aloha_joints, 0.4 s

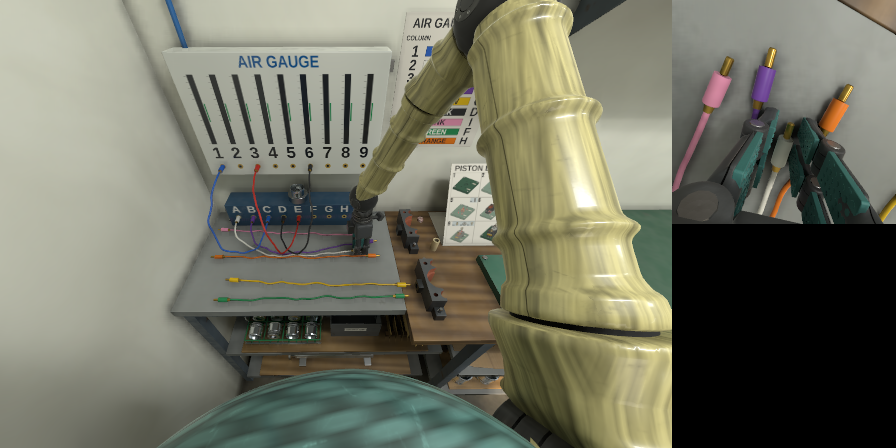R joints 128 10 9 111 -42 -23 129, 681 -216 879, -1 -2 -100, -100 3 0, 23. Torso joints 712. Base. Camera 131 -18 1564, 70 -14 -70, -19 -98 0
[2.227, 0.180, 0.166, 1.930, -0.724, -0.407, 2.248, 0.21, 0.712, 0.000, 0.000, 0.000]

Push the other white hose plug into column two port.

[2.222, 0.127, 0.193, 1.926, -0.694, -0.403, 2.277, 0.21, 0.712, 0.000, 0.000, 0.000]
